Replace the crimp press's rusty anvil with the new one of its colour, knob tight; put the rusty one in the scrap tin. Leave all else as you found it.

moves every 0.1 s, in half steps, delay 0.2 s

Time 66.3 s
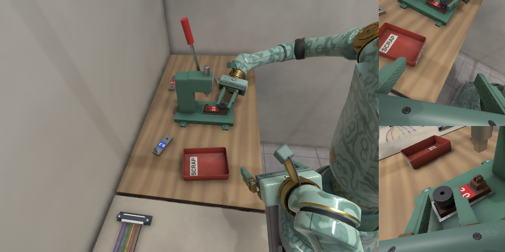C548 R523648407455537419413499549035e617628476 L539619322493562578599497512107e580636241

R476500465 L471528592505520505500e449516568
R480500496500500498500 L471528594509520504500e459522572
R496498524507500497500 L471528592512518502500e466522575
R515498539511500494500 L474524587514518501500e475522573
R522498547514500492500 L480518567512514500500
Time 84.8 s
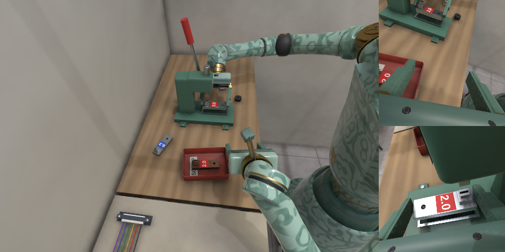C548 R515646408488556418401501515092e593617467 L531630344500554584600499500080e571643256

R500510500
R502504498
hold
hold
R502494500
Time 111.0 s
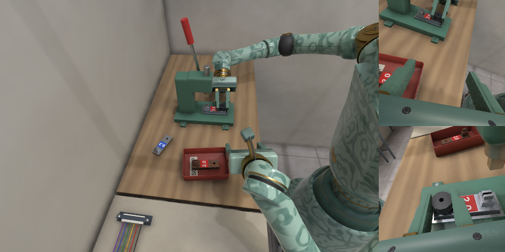C548 R522649406489544411401500512027e598619470 L531630344500554584600499500080e570643256

R501498504498528500500
R503498505500516500500
hold
hold
hold
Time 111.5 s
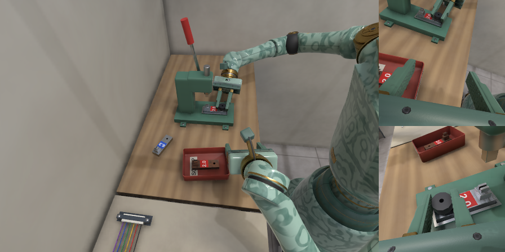C548 R522649406472544415405499531028e607620475 L531630344500554584600499500080e570643256

R503498505500516498500
R503498505500530498500
R503498505500538500500
R503500505500538500500
R503500505500538498500
R504500503500540498500
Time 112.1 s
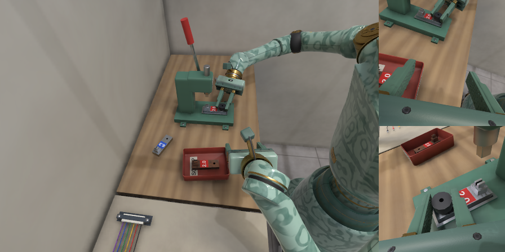C548 R521649407457544421412499547029e612620478 L531630344500554584600499500080e570643256

R504500503498538498500
R504500501498532500500
R504500499498530500500
R504500499498530498500
R504500499498520500500
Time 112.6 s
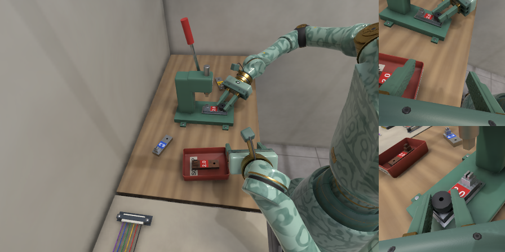C548 R521649408433544441433499575028e617616481 L531630344500554584600499500080e570643256

R504500499498510500500
hold
hold
R504500499498504498517
hold
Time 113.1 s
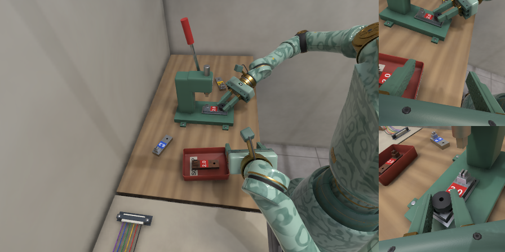C548 R521649408425543450444499583027e619622480 L531630344500554584600499500080e570643256

hold
hold
R504496501500500500505
R509486506
R520474512500500500516
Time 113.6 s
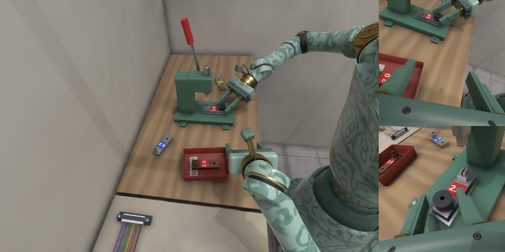C548 R521649408425544451445500584049e620622480 L531630344500554584600499500080e570643256

R535460523
R546446529500500500521
R553440534
R555440534502500500518
R555444534
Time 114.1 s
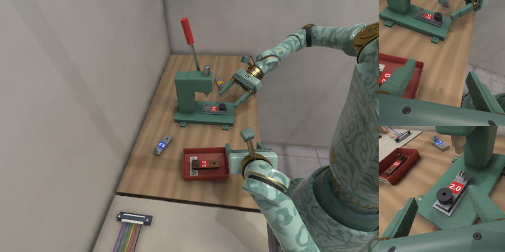C548 R528640412425544451446500584086e627615484 L531630344500554584600499500080e570643256

R548450529500500500506
R533464520
R518478511
hold
hold
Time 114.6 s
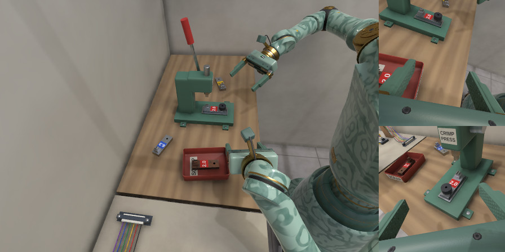C548 R541627420424544452446500584110e642601489 L531630344500554584600499500080e570643256

hold
hold
hold
hold
hold
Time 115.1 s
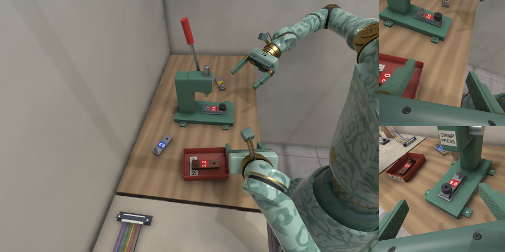C548 R542625421424544451446500584110e643600489 L531630344500554584600499500080e570643256

hold
hold
hold
hold
hold
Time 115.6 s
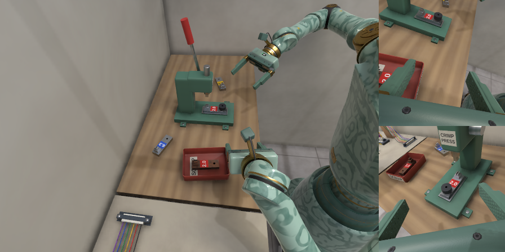C548 R542625421424544451446500584110e643600489 L531630344500554584600499500080e570643256

done
